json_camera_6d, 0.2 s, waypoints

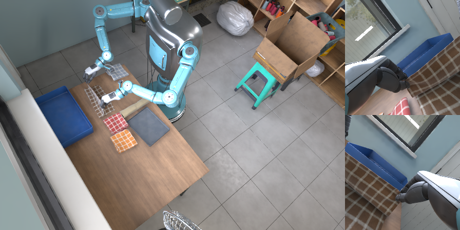R -575 -228 1659, -43 69 59, -67 20 -72, 0, tips 17 43 125, 16 54 126, 4 46 123. L -451 -59 1584, -53 56 64, 67 -19 72, 0, tips 15 -38 125, 23 -49 125, 5 -45 125. Base. Camera 1505, 13 -48 -87
{"right": {"position": [-0.575, -0.228, 1.659], "rotation": [0.607, 0.700, -0.375, -0.670, 0.198, -0.715], "gripper": 0.000, "thumb": [0.017, 0.043, 0.125], "index": [0.016, 0.054, 0.126], "middle": [0.004, 0.046, 0.123]}, "left": {"position": [-0.451, -0.059, 1.584], "rotation": [-0.526, -0.806, 0.272, 0.668, -0.193, 0.719], "gripper": 0.000, "thumb": [0.015, -0.038, 0.125], "index": [0.023, -0.049, 0.125], "middle": [0.005, -0.045, 0.125]}, "base": [0.000, 0.000, 0.000]}

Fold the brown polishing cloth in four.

{"right": {"position": [-0.592, -0.221, 1.641], "rotation": [0.604, 0.698, -0.385, -0.708, 0.248, -0.661], "gripper": 0.000, "thumb": [0.017, 0.065, 0.115], "index": [0.019, 0.036, 0.119], "middle": [0.005, 0.043, 0.121]}, "left": {"position": [-0.469, -0.052, 1.566], "rotation": [-0.531, -0.803, 0.269, 0.709, -0.247, 0.661], "gripper": 0.000, "thumb": [0.018, -0.060, 0.116], "index": [0.019, -0.034, 0.118], "middle": [0.005, -0.041, 0.122]}, "base": [0.000, 0.000, 0.000]}
